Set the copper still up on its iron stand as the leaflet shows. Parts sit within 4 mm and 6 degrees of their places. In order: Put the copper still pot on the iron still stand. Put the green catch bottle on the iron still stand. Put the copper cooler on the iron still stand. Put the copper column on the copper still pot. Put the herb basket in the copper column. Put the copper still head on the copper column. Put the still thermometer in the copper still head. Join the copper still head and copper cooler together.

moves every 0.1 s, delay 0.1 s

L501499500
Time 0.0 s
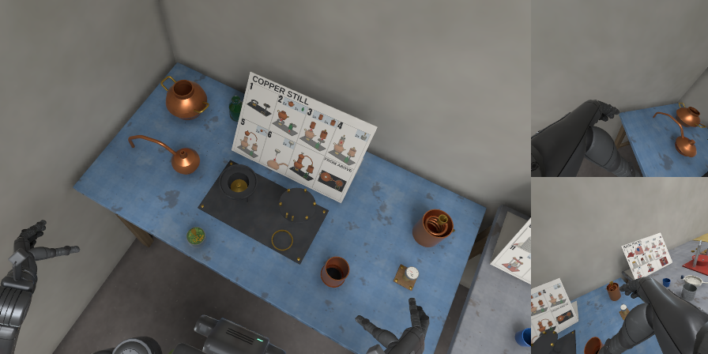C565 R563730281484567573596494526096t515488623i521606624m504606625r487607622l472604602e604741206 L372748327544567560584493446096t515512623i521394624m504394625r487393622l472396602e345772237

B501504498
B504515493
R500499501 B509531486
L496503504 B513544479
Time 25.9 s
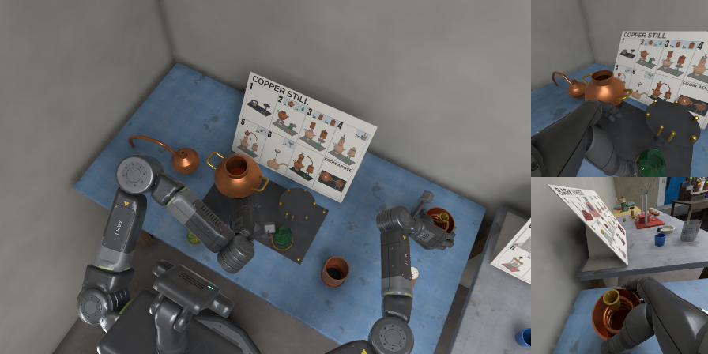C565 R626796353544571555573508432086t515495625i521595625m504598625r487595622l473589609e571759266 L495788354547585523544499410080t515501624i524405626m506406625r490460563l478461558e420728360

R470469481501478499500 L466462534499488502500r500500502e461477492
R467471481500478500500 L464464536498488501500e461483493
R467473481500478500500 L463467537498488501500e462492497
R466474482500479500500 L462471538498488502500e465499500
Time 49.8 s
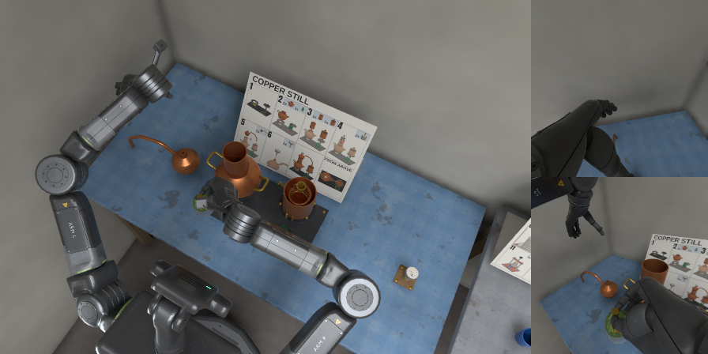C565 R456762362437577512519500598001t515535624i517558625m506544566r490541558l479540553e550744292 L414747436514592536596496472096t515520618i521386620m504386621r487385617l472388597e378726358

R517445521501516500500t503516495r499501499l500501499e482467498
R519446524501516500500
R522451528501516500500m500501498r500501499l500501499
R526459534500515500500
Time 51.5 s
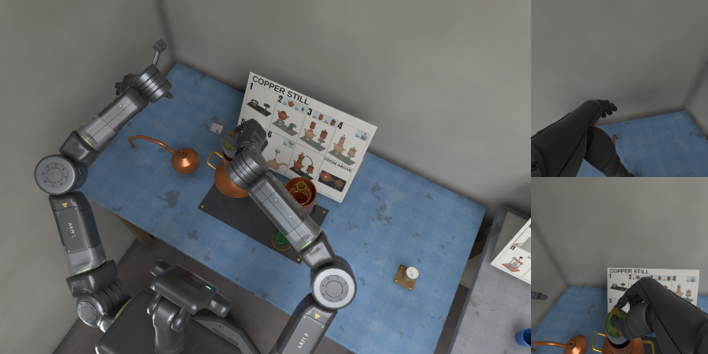C565 R478735391449577540561500579001t516535624i517558625m507545562r490542556l478541551e535727295 L414747436514592536596496472096t515520618i521386620m504386621r487385617l472388597e378725358

R501530498500499500500
R500530498e509513501
R500529498e508512501
R501526499e506511502
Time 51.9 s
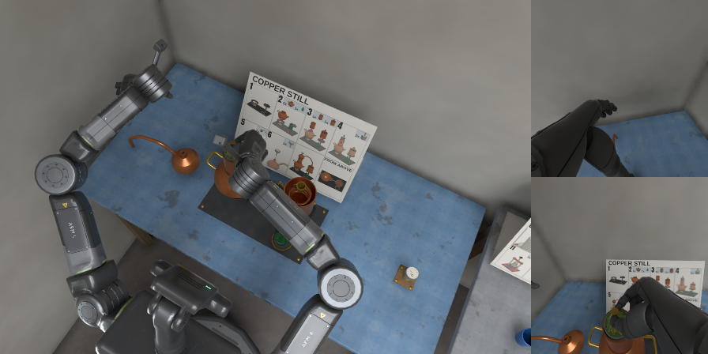C565 R478748391449577539561500579001t516535624i517558625m507545562r490542556l478541551e539733296 L414747436514592536596496472096t515520618i521386620m504386621r487385617l472388597e378725358

R500523498e505512502
R500516498e503508502
R500508499
R501502499
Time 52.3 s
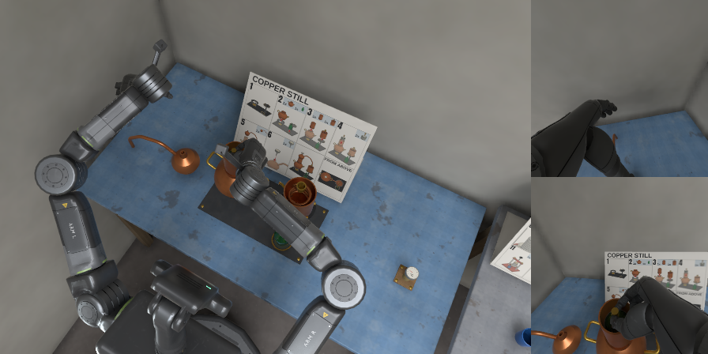C565 R478757391449577539561500579001t516535624i517558625m507545562r490542556l478541551e542736296 L414747436514592536596496472096t515520618i521386620m504386621r487385617l472388597e378725358

hold
hold
hold
Rt502512496i501488496r500501500 L504508494499495500500
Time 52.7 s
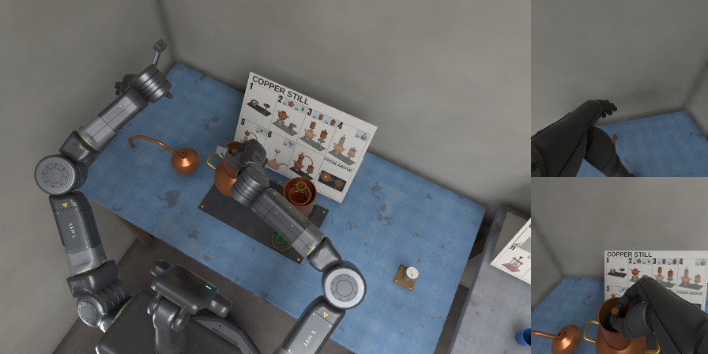C565 R478758391449577539561500579001t516535624i517558625m507545562r490542556l478541551e542737296 L414747436514592536596496472096t515520618i521386620m504386621r487385617l472388597e378725358

R500498499t500504499i500496499 L508517488498489500500
Rt500499500i500501500r500499500 L513526483497484500500
Rt500499500r500499500 L514529482497482500500
Rt500499500i500502500 L514532481496481499500e519504507
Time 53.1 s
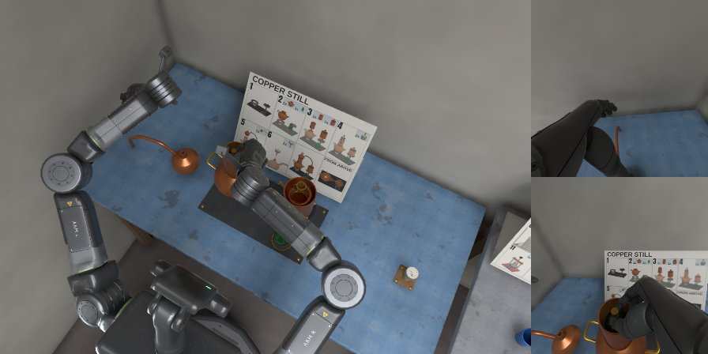C565 R478757391449577539561500579004t516534624i516560625m507545562r490542556l478541551e542737296 L417754431509593535599495487096t515520618i521386620m504386621r487385617l472388597e380726359

R501496498t500498500i500502500 L514532480496481499500e519502505
R504485495t500494500i500506500m500500502r500500501l500499501 L514532479496480499500e521501504
R509473491t499493500i499506500m500497504r500498503l501498503 L514532480496480499500e522503505
R517465482m500499506r500499506l501498505 L514532480496480498500e521504505
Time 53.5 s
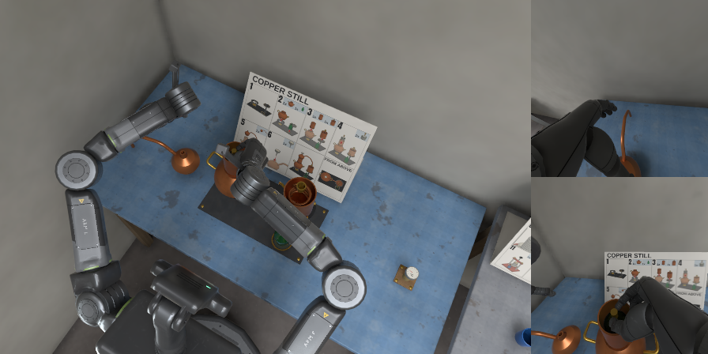C565 R479755390449577539561500579009t516530624i516564625m507545563r490541557l478541552e542736296 L422768424502595532599494513096t515520618i521386620m504386621r487385617l472388597e387727362

R524465472500501500500m500500506 L514532480497480498500e520505505
R530480460m500500505r500500503 L514533480497481498500e518509506
R532497453500501499500m500500502r500500502l500500502 L514532481497481498500e518511507
R534511450m500500502r500500502 L513533482496480497500
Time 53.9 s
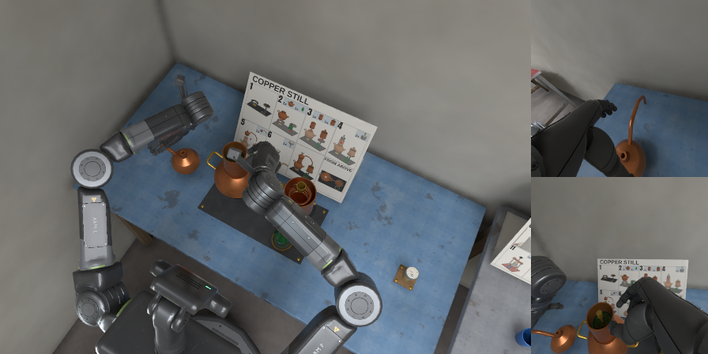C565 R488745379450577539562500579014t515526624i515567626m507543570r491540562l479539556e548731287 L427781417496596528592493539096t515520618i521386620m504386621r487385617l472388597e394729363

R534515449499500499500m500500502l500500502 L512533484497481497500
R535518449r499500502l500500502 L508531489497483497500
R536519451499500499500m500500502r499500502e531518452 L504526494498486498500
R538519454499501499500m500500502e528519449 L501515498
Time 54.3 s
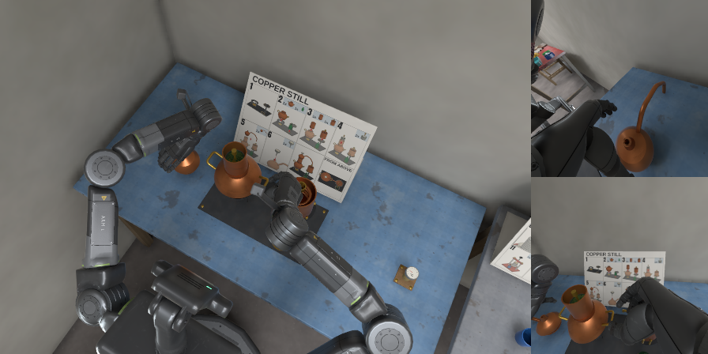C565 R502751360451578540562499578014t515526624i515567626m507543572r490540565l479539559e563737271 L431793412493597522579492560096t515520618i521386620m504386621r487385617l472388597e398735366

R540519456r500500501e524521447 L500506499500497499500
R542519458e520525446
R544520460499500499500
R546520463498501499500
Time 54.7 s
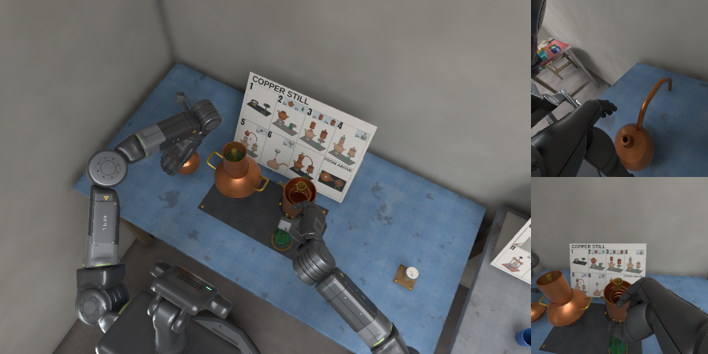C565 R518759344452578540563499578014t515526624i515567626m507543574r490540566l478539559e572744250 L431797412493597522576491564096t515520618i521386620m504386621r487385617l472388597e398737367

R547518465
R548519467
R549519468
R551520471499501499500
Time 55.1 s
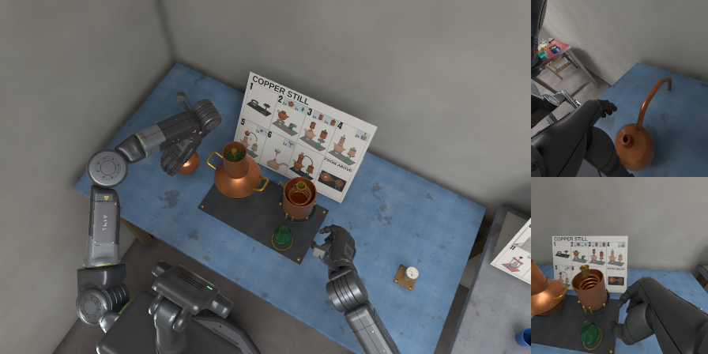C565 R536766331453579539564500577014t515526624i515567626m507543574r490540566l478539559e576756228 L431796412493597522576491564096t515520618i521386620m504386621r487385617l472388597e398737367

R552519473
R553519476499501499500 L499499499
R553519477
R554519480499501499500
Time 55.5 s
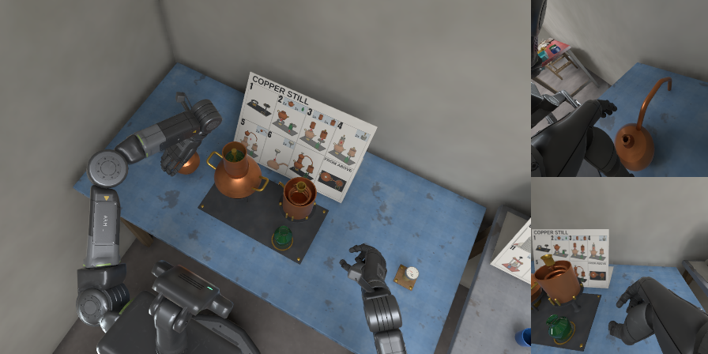C565 R557774321454580539565500576014t515526624i515567626m507543574r490540566l478539559e573763211 L431796412493597522576491564096t515520618i521386620m504386621r487385617l472388597e398737367

R555519482
R557518486499501498500
R557518488
R557518492
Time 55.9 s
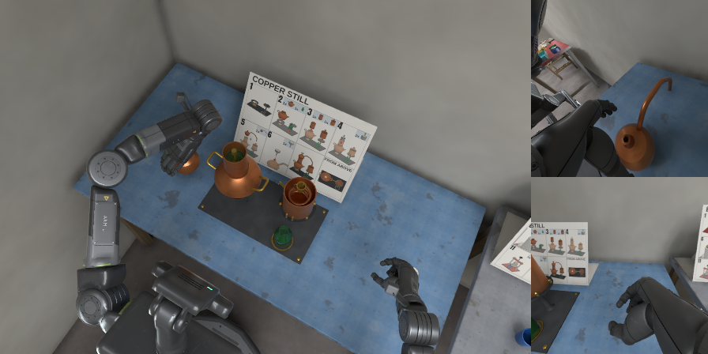C565 R579782315455581538565500576014t515526624i515567626m507543574r490540566l478539559e570766203 L431796412493597522576491564096t515520618i521386620m504386621r487385617l472388597e398737367

R557518494500501499500
R557519496499501499500e507498515
R555520497e508497518
R546522500499501498500
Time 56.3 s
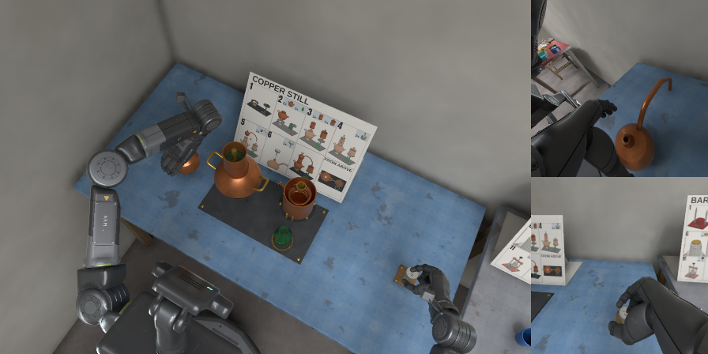C565 R601790312455581538566501575014t515526624i515567626m507543574r490540566l478539559e571767205 L432796412493597522576491564096t515520618i521386620m504386621r487385617l472388597e398737367

R533522502
R518515503
hold
hold
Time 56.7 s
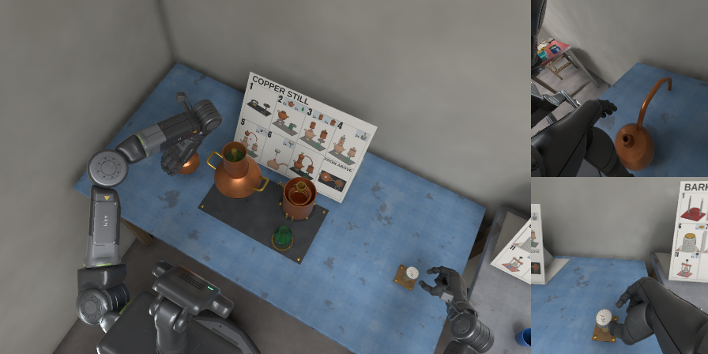C565 R613797313457582538566500575014t515526624i515567626m507543574r490540566l478539559e573767212 L432796412493597522576491564096t515520618i521386620m504386621r487385617l472388597e398737367

hold
R499498499
L498506501
L497517504
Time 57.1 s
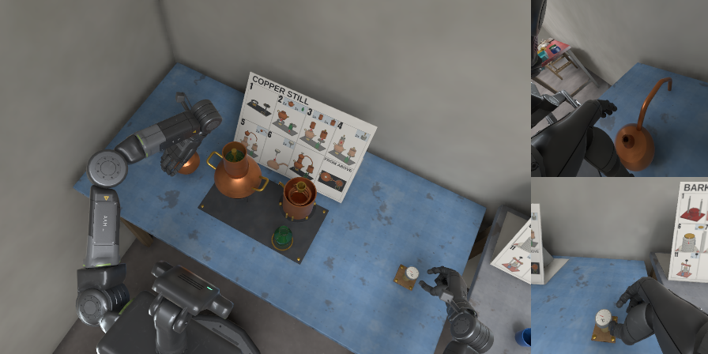C565 R613797313457582538566500575014t515526624i515567626m507543574r490540566l478539559e573767212 L431796412493597522576491564096t515520618i521386620m504386621r487385617l472388597e398737367

L496527506499500500500
L496531507
L496528506
L497526505
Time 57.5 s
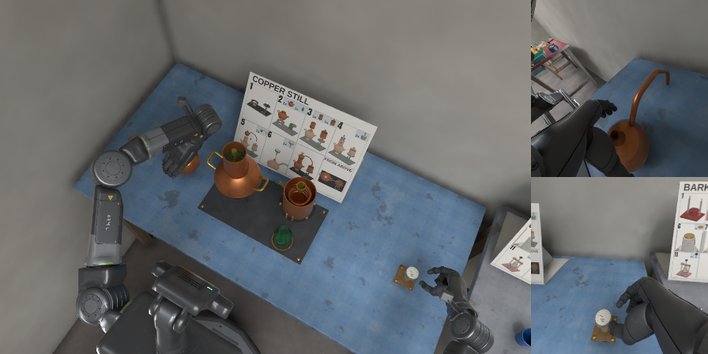C565 R613797313457582538566500575014t515526624i515567626m507543574r490540566l478539559e573767212 L431806414493598521576492564096t515520618i521386620m504386621r487385617l472388597e399742369

L497519503
L498510502
hold
hold
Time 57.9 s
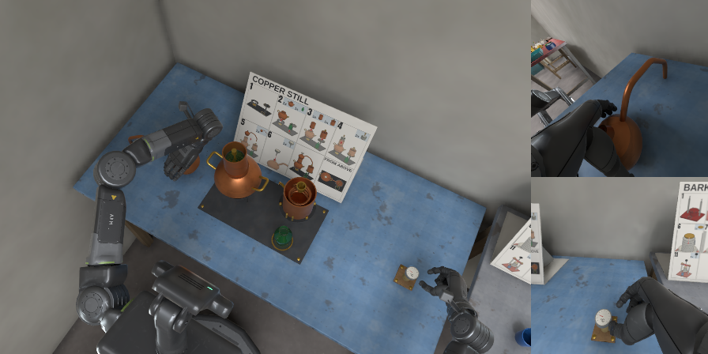C565 R613797313457582538566500575014t515526624i515567626m507543574r490540566l478539559e573767212 L430813415493598521576492564096t515520618i521386620m504386621r487385617l472388597e399746370

hold
Rt500495500i500505500 L499500499t500494503i500506503m500505503r500506503l500505503
Rt500489500i500511500 L499500499501500499500t500489506i500511506m500511505r500511505l500509506
Rt500488500i500513500 Lt500489505i500512505m500512504r500512504l500509506
Lt500490503i500511503m500511502r500510502l501509506
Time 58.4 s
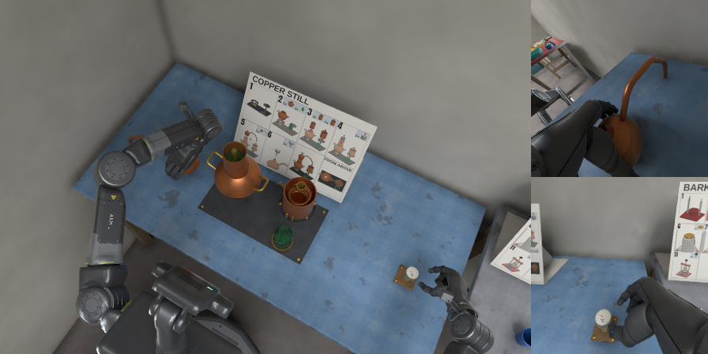C565 R613797313457582538566500575025t515519625i515575626m507543574r490540566l478539559e573767212 L430813415493597521576491564096t515514622i521393623m504393624r487392620l472394601e399746370

Lt500491502i500508501m500511501r500510501l501507504
Lt500503499i500510500m500512500r500513500l501507503
Lt500507498i500499500m500512500r500512500l500508503
Lt500491502i500506502m499500500r500503500l500503501
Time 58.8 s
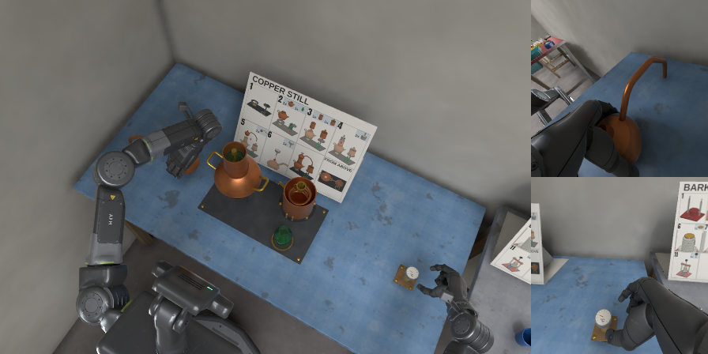C565 R613797313457582538566500575034t515513624i515581625m507543574r490540566l478539559e573767212 L430813415494597522576491564089t515510623i521404625m504407625r487407622l473404606e399746370

Lt501468503i500514502m500499500
L499497499t501457502i500523501m500506500
L499486499t501463500i499523500m500512499
L498472499500501500500t501460501i499529498m500518498r500507500l500502501
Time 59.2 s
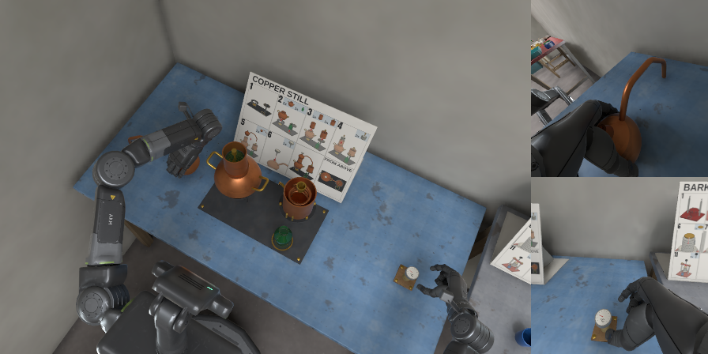C565 R613797313457582538566500575034t515513624i515581625m507543574r490540566l478539559e573767212 L430813415494597522576491564084t515504625i522404626m504406625r487407622l473406607e399746370

L498465498500508500500t502460501l500505502
L496467494500515500500m501517498r501508500
L496472492500520500500r501507500e486480492
L494474491500521500500i499524500m501515499e483480491
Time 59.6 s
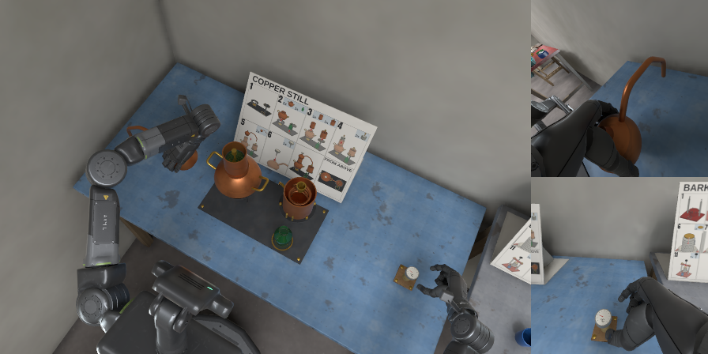C565 R613797313457582538566500575034t515513624i515581625m507543574r490540566l478539559e573767212 L430801414497597522584491554083t515506625i521408625m504408625r487410622l472411609e396740369

L494475489500522500500e483481491
L494476488500522500500
L494476488500522500500
L494476488500521500500
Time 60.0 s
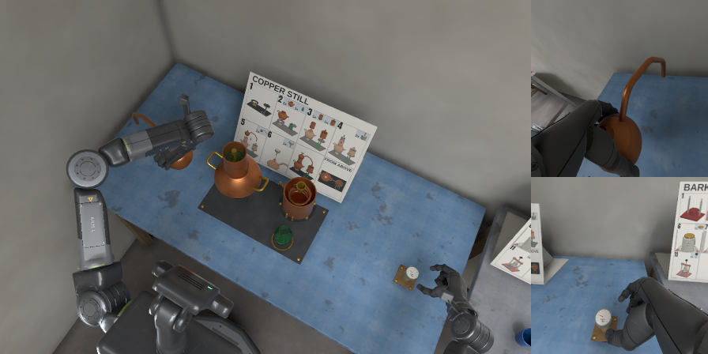C565 R613797313457582538566500575034t515513624i515581625m507543574r490540566l478539559e573767212 L428792410503597523596490527083t516506625i521407625m504408625r487411622l473411609e388733365

L493476487500521500500
L494476487500521500500
L494477487500522500500
L494476487499522500500
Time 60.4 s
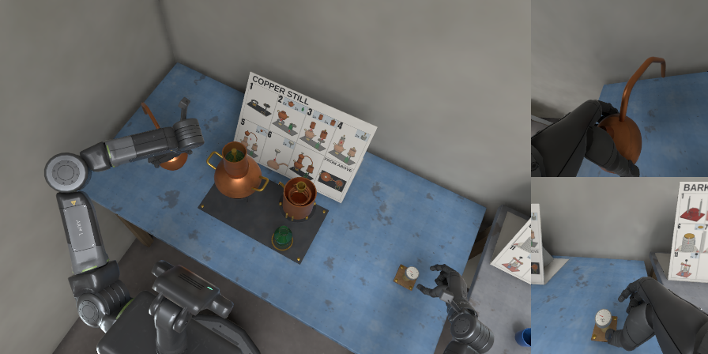C565 R613797313457582538566500575034t515513624i515581625m507543574r490540566l478539559e573767212 L426784405510597521600490499083t516506625i521407625m504408625r487411622l473411609e379728361

L495477487499521501500t499458501
L497476486500521500500e481492488
L498477486500521500500e482493488
L500476486500522500500e482495489
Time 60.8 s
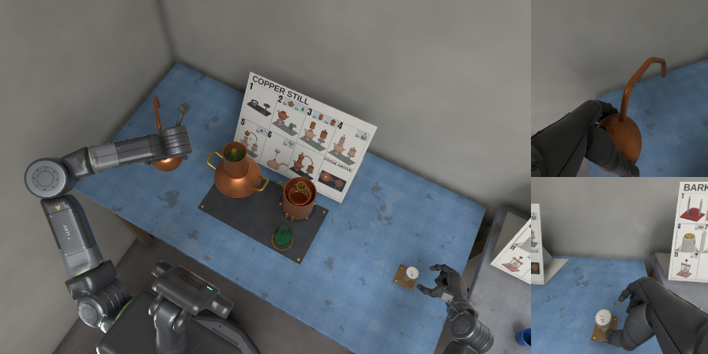C565 R613797313457582538566500575034t515513624i515581625m507543574r490540566l478539559e573767212 L426775400515598517595491470084t515506625i521407625m504408625r487411622l473411609e371726356

L501478487500521500500e485498491
L504478487500521500500e486497491
L505478487500522500500
L508478486500522500500
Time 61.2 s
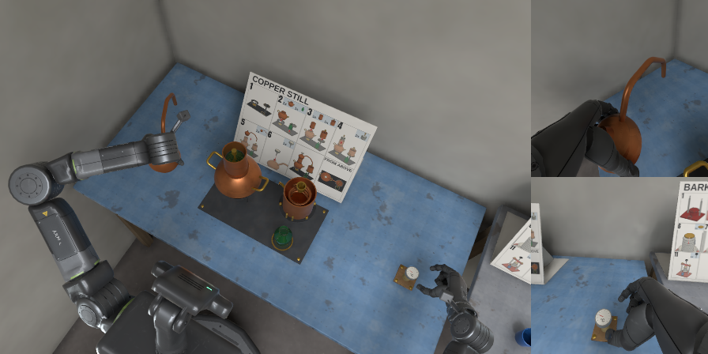C565 R613797313457582538566500575034t515513624i515581625m507543574r490540566l478539559e573767212 L427767395519598512583491444084t515506625i521407625m504408625r487411622l473411609e364725352

L510479487500522500500
L512480487500521500500e495504500
L513481488500521499500e496506502
L514483488500521499500
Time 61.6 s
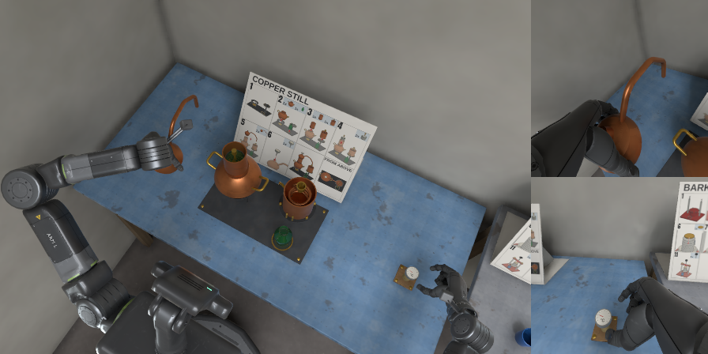C565 R613797313457582538566500575034t515513624i515581625m507543574r490540566l478539559e573766212 L431760390521598506563491423084t515506625i521407625m504408625r487411622l473411609e361724350

L515482489500522499500t499459501i498525499
L516483489500522500500
L518484490500522500500e505503505
L519485490500522500500e506505507
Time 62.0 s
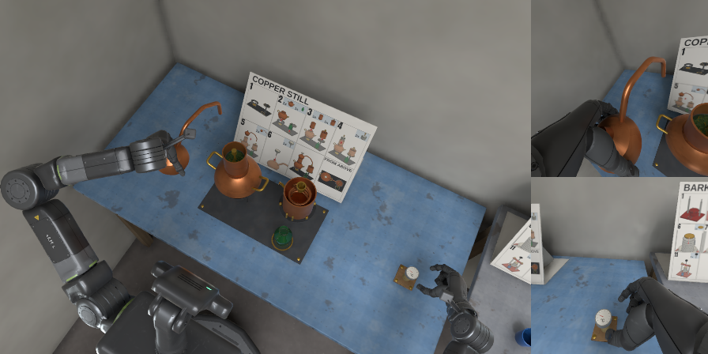C565 R613797313457582538566500575034t515513624i515581625m507543574r490540566l478539559e573766212 L438754386522598499538491408083t515506625i521408625m504409625r487411622l472411609e361725351

L519486492500522499500e505503505
L519485493500521499500
L519484493500521499500
L520485494500521500500
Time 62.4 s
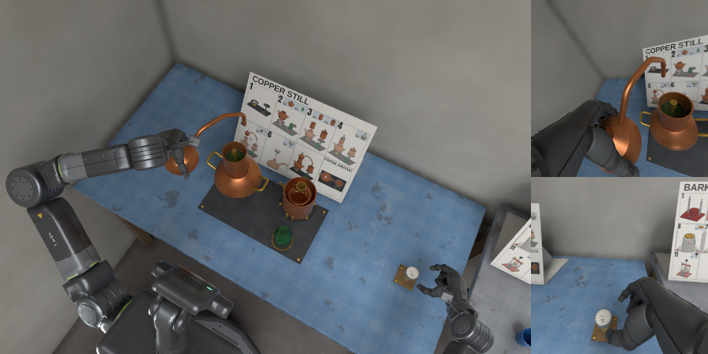C565 R613797313457582538566500575034t515513624i515581625m507543574r490540566l478539559e573767212 L446749382521597493510490401083t515506625i521408625m504409625r487411622l473411609e363726352

L521486496500522500500
L522486498500522500500
L521486500500522499500t499460501m502514498
L520487501500520499500
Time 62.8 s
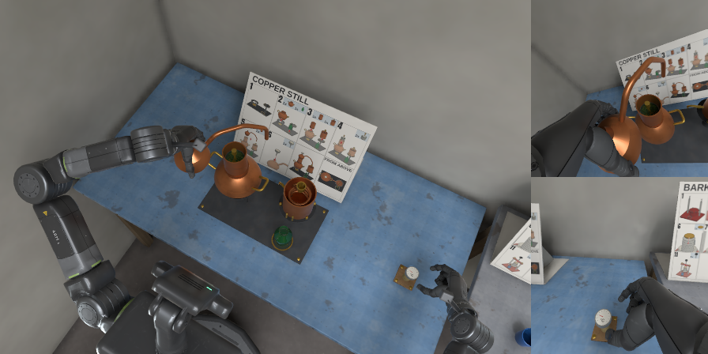C565 R613797313457582538566500575034t515513624i515581625m507543574r490540566l478539559e573766212 L454744381518598487482490402083t515506625i521408625m504409625r487411622l473411609e367725354

L513490501501513499500
hold
L499497499500501499500
hold
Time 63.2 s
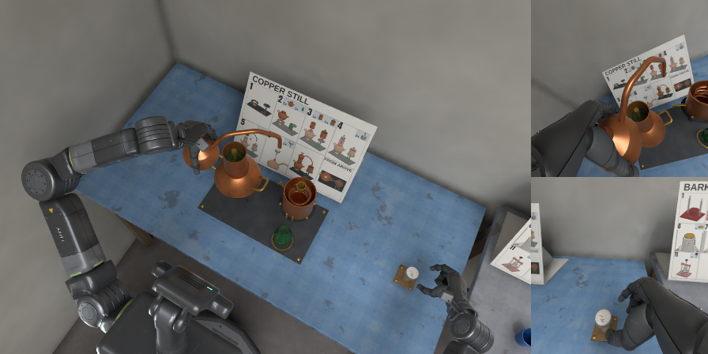C565 R613797313457582538566500575034t515513624i515581625m507543574r490540566l478539559e573766212 L459741381516598485467491406083t515507624i521408625m505409625r487411622l473411609e371725356

hold
hold
hold
R497498501 L498499500
Lt499461502m501514499
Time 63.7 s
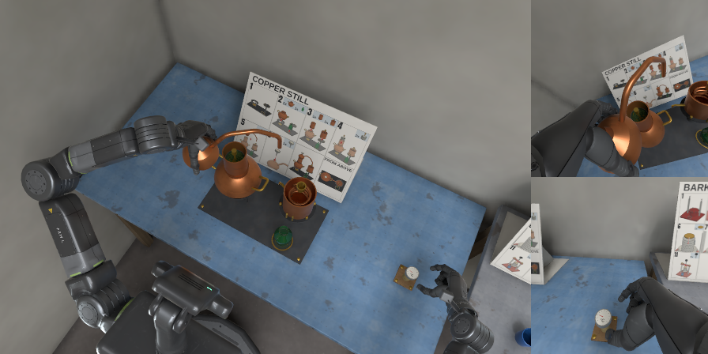C565 R613797313457582538566500575034t515513624i515581625m507543574r490540566l478539559e573766212 L459741381516597484466490406083t515507624i521408625m505409625r487411622l473411609e371725356

hold
hold
hold
L507494502501508500500
L516491505501516500500
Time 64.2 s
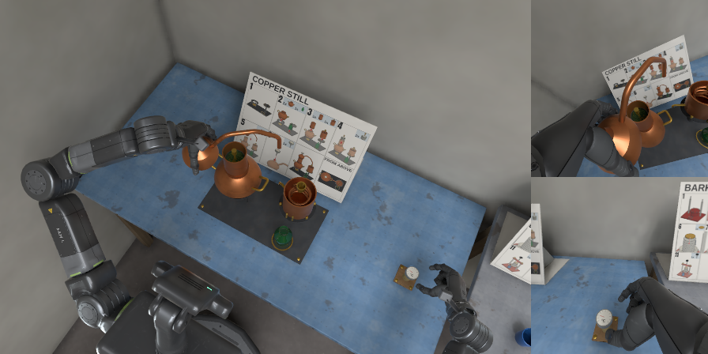C565 R613797313457582538566500575034t515513624i515581625m507543574r490540566l478539559e573766212 L459741381516597484467490406084t514508624i521408625m505409625r487411622l473411609e371726356

L522489508500522500500e521499507
L523489509500522500500t500461502e523499507
L522489509500522500500e525500507
L521490509500522499500e527502508
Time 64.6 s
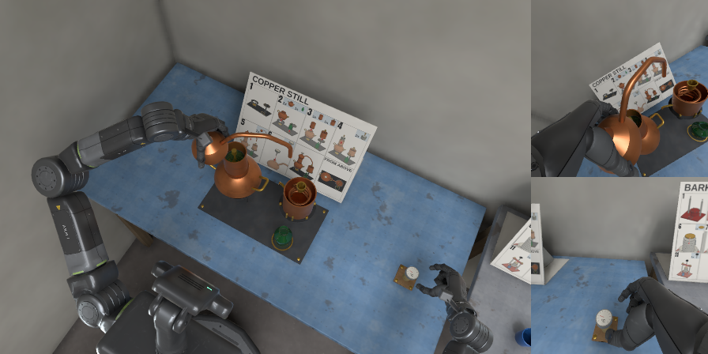C565 R613797313457582538566500575034t515513624i515581625m507543574r490540566l478539559e573766212 L466738384512597481445490417084t514508624i521408625m505409625r487411622l472411609e377725358

L521493510500522499500e529504508
L521496511500521499500e530504507
L518501508501519500500
L512504506501515500500t501461502
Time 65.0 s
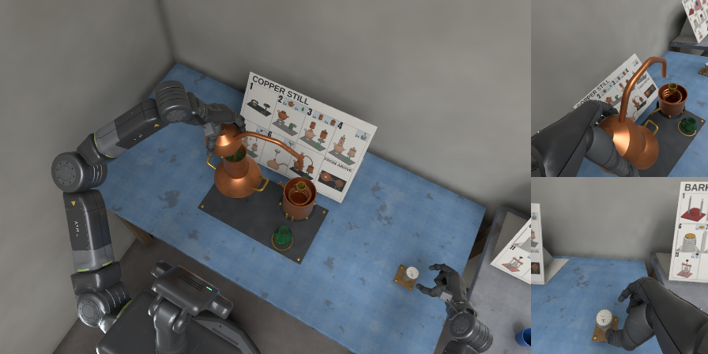C565 R613797313457582538566500575034t515513624i515581625m507543574r490540566l478539559e573766212 L475736388506597478423490437084t514508624i521408625m505409625r487411622l472411609e388726361

L505504502500509499500
hold
hold
hold
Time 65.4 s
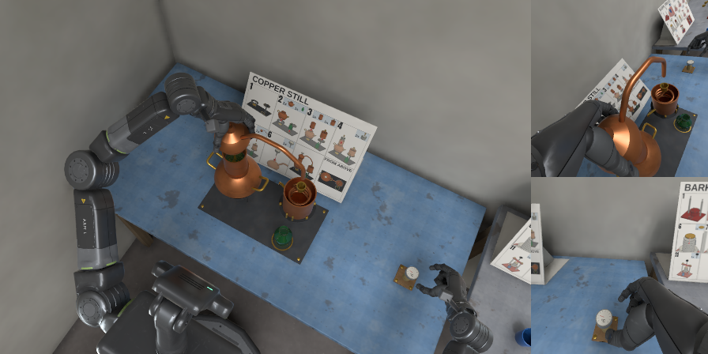C565 R613797313457582538566500575034t515513624i515581625m507543574r490540566l478539559e573766212 L479738390503597477415491448084t514507624i521408625m505409625r487411622l472411609e393728363

hold
R496505502 L500500500500500502500
R492511505 L500504501500501504500
R489516508 L500513501
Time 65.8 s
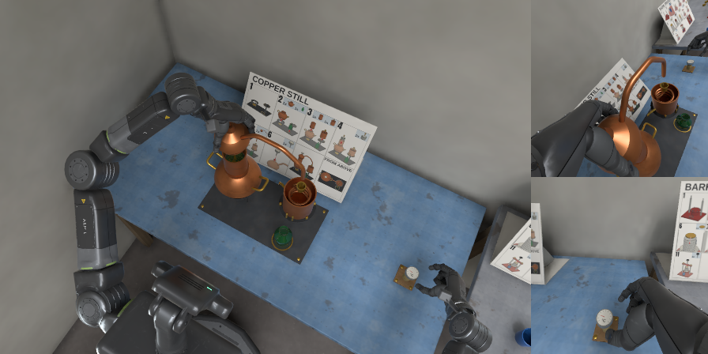C565 R612798314457582538566500575034t515513624i515581625m507543574r490540566l478539559e573766212 L479738390502597477415489448084t514507624i521408625m505409625r487411622l472411609e393728363

R488517508 L499523500
R489516508 L498528500500500500500
R490513507 L498527499t502461502i499525499m500513499
R494508504 L498518499
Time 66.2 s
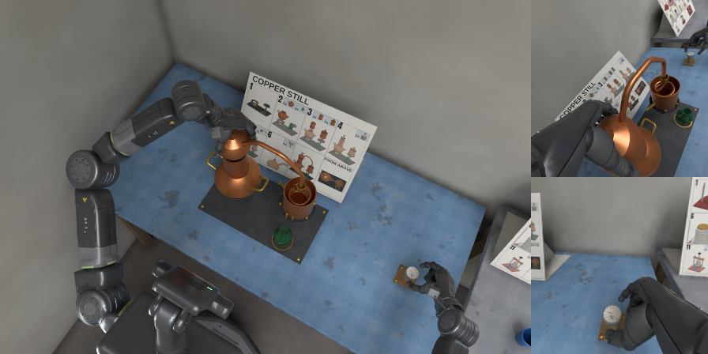C565 R608805317457582538566500575034t515513624i515581625m507543574r490540566l478539559e573768212 L479748390499597477415487449084t514507624i521408625m505409625r487411622l472411609e392731364

L499509499
hold
hold
L498499500
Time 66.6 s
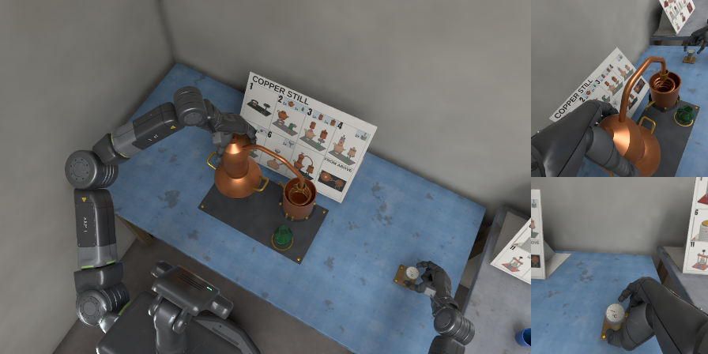C565 R608807318457582538566500575034t515513624i515581625m507543574r490540566l478539559e574768212 L479751390499597477415488449084t515507624i521408625m504409625r487411622l472411609e390734365

hold
hold
R498498501t500502500i500499500 Lt500465503i499523500m500512499r501505500
R498499501t500506500i500495500 Lt500485503i499510501m500505500r500502500
Lt500501500i500500501m500499500r500499500
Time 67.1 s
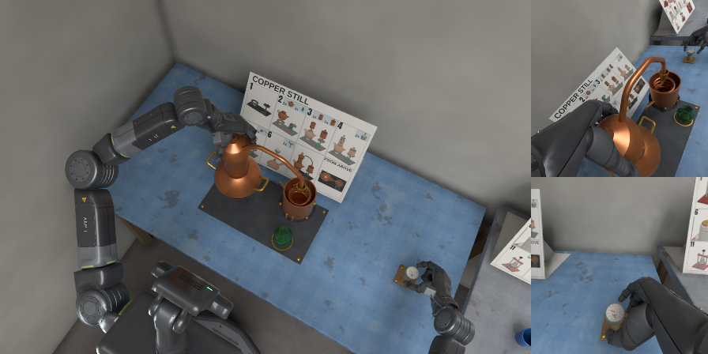C565 R608807318457582538567500575033t515513624i515581625m507543574r490540566l478539559e574768212 L479751390499597477415487449084t515508624i521408625m504409625r487411622l472411609e391734365

Rt500505500i500495500 Li500499500l500499500
Rt500504500i500495500 Lt500501499i500499500m500498500r500498500l500498499
Rt500504500i500495500 Lt500501499i500499500m500498500r500498500l500497499
Rt500504500i500495500 Lt500503498i500498500m500496500r500496500l500496499
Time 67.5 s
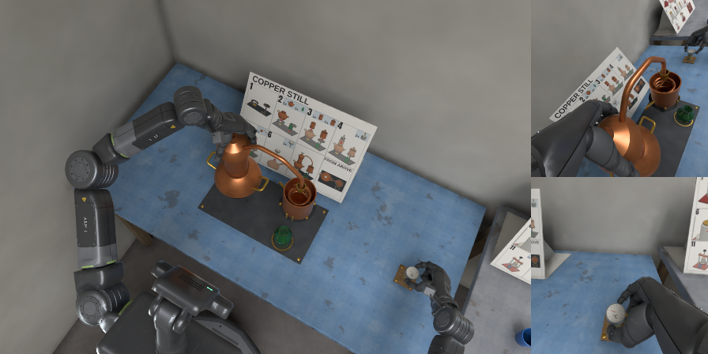C565 R607807318457582538566500575024t515520625i515575626m507543574r490540566l478539559e574768213 L479751390499597477415487449090t515511623i521405625m504407626r487410622l472410609e390734365

Rt500504500i500495500 L499497500t500510495i500487498m500486499r500487500l500490496
Rt500502499i500497499 L499485503t500516492i500479493m500478494r501482497l499480489
Rt501507498i501493498m500501499r500500499l501500499 L498471506t500515492i500483493m500483494r501483496l500483490
Rt501512497i501489497m500500497r500500497l501500497 L492458509499496499500t497508495i500492495m500490495r500487495
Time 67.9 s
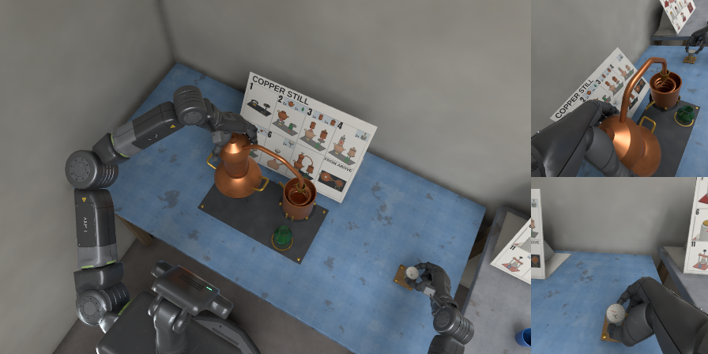C565 R607807318457582538566500575021t515522625i515571626m507543574r490540566l478539559e574768213 L479750390499597477415487449096t515520619i521392623m504394624r487397621l472400605e391733365

R498496500t501513497i501488497 L482455509497491497500t500501499r500492496e504480490
R498484500m500500497r500500497 L463467507496485495500t500497501l499496497e475489491
R496468500m500500497r500500497l501501498 L446485503495482493500t501496502r500498499
R488453500i502488498m500500497l501501498 L436503501495480492500t501497502l499496497
